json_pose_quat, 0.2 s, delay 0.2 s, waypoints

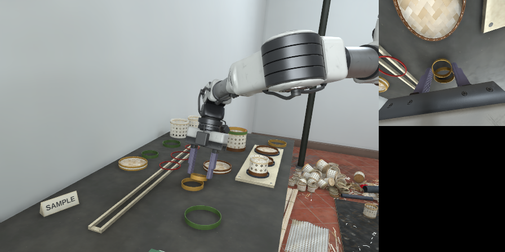R 677 71 26, 4 28 -96, -100 9 -2, 48. Base. Camera 438 802 357, 35 -90 -25, -93 -37 5
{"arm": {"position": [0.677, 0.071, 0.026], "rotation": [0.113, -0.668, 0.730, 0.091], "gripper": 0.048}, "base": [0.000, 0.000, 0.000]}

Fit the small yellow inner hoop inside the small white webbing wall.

{"arm": {"position": [0.677, 0.069, 0.036], "gripper": 0.038}}
